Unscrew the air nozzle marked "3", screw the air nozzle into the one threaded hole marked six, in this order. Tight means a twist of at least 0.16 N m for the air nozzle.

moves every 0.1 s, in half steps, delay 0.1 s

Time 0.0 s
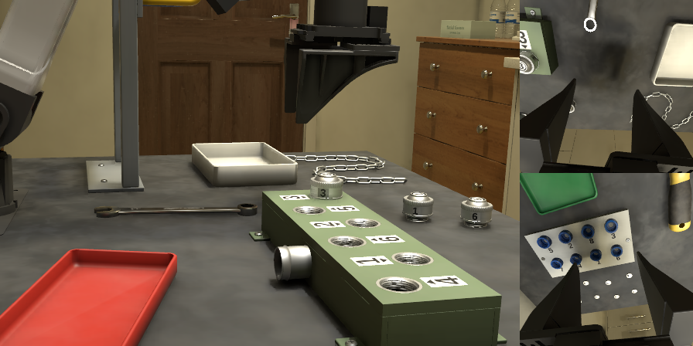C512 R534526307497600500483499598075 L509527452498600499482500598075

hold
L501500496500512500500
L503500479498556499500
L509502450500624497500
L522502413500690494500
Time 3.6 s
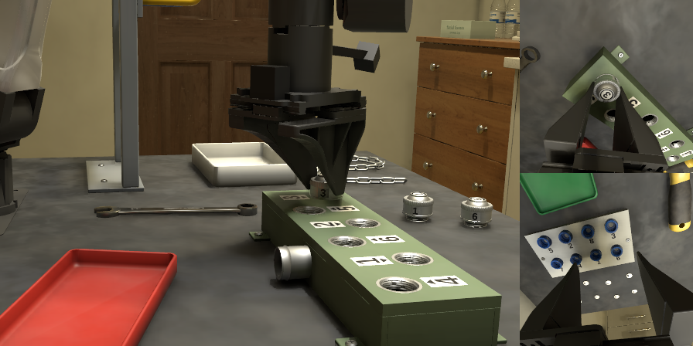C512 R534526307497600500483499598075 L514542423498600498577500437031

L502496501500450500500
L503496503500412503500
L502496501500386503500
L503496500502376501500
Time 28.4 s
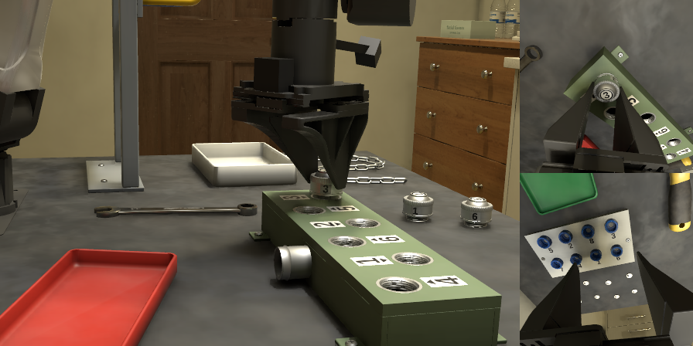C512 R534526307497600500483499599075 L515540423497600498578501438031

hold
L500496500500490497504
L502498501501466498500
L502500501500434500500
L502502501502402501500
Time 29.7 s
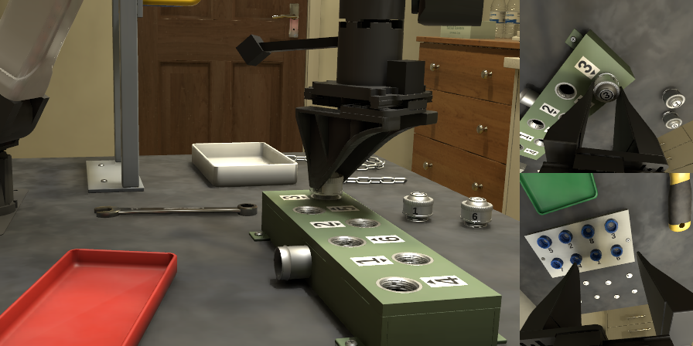C512 R534526307497600500483499599075 L515540423499600497549503587031

L504498498502376504500
L504498498500376503500
L504498498500376503500
L504498498500376503500
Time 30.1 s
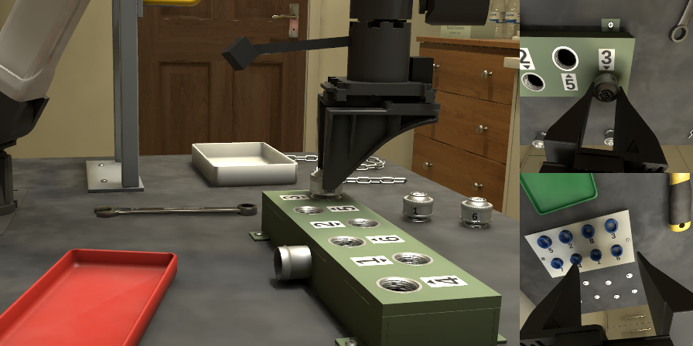C512 R534526307497600500483499599075 L515539422499600498469502595031

L506498500500376503500
L504498501499378502500
L504498501500378500500
L504498501502376501500
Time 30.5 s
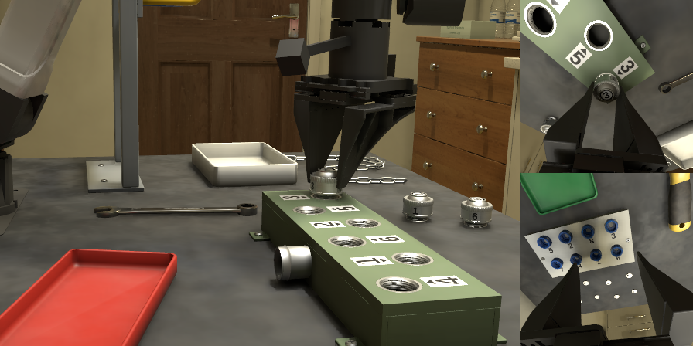C512 R534526307497600500483499599075 L516539423498600497409499541031

L503498503502382501500
L502498501500400500500
L503496503501426498500
L502492501501460498500
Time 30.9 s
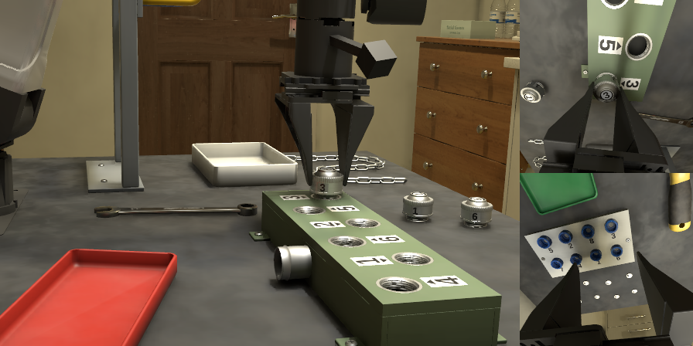C512 R534526307497600500483499599075 L516539423498600497405497470031

L502488501
L502478501
L502474501
hold
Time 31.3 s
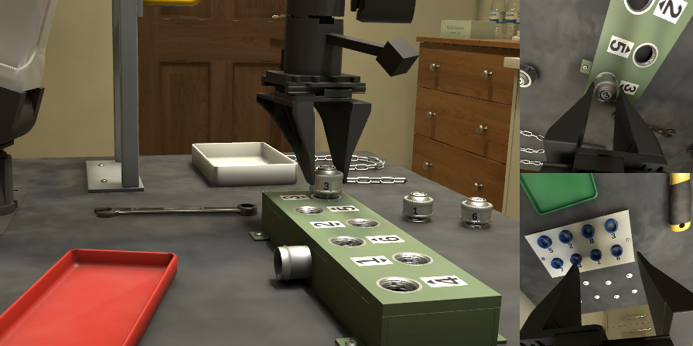C512 R534526307497600500483499599075 L515538423497600497409496460031

L506482500
hold
hold
L504478483501508496500
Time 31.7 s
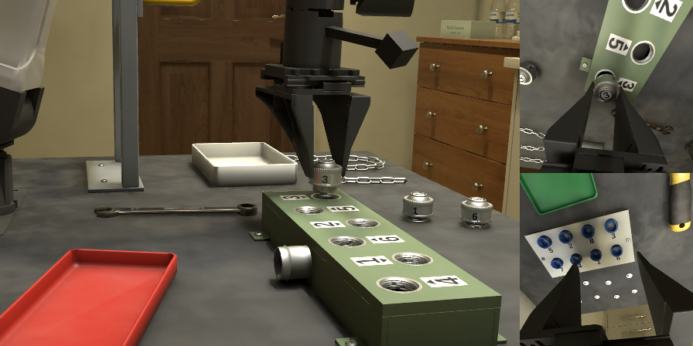C512 R534526307497600500483499599075 L515537423497600497409496460031

L504468461501520496500
L506466436501528496500
L504478419500530497500
L504492408500530500500
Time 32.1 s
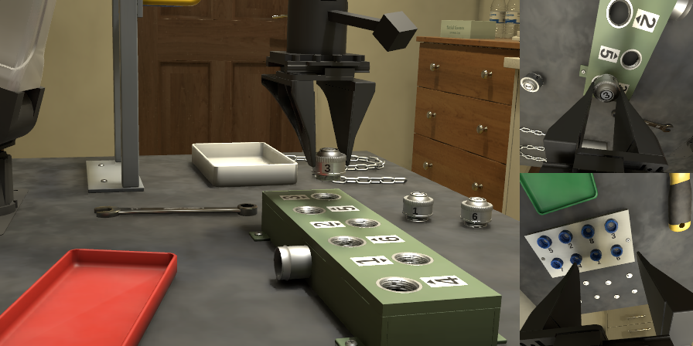C512 R534526307497600500483499599075 L516532412500600497403499474031

L502500406502530501500
L502504409502530501500
L504508410502528501500
L503516423500520500500
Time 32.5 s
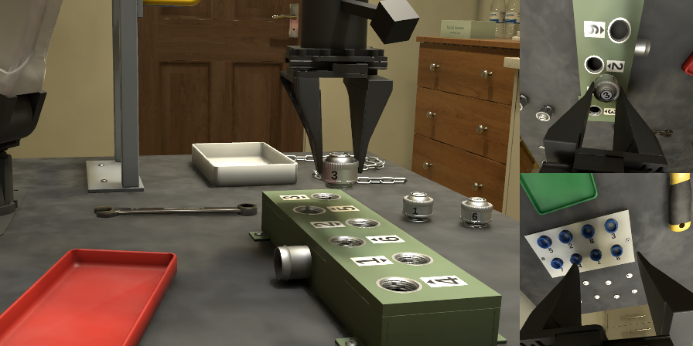C512 R534526307497600500483499599075 L516532397499600497400498490031

L502522440
L500526463
L504524483
L505516491500500500500
